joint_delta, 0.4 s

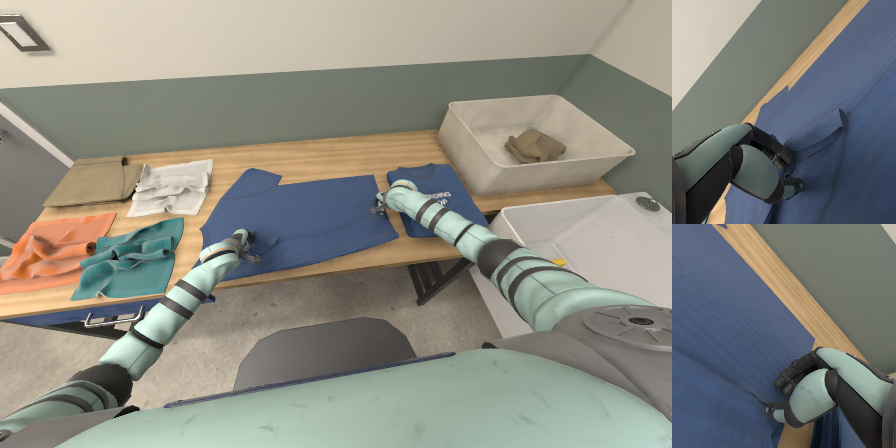R joints 34 33 -40 68 43 -58 52, 550 -247 821, -6 0 -100, 100 -1 -6, 19, tips 12 24 104, 18 55 106, 3 55 105. L joints 13 31 -33 93 15 -57 62, 476 218 824, 17 0 -99, -99 0 -17, 19, tips 13 -24 104, 18 -55 105, 3 -55 106. Torso joints 365. Base. Head -9 54. Camera 78 -11 1484, 55 -9 -83, -15 -99 0

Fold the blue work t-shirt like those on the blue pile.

R500498499494498506498501t500500500i500501500 L501498499493496506499500t500499499i500500500m500500500 E500500
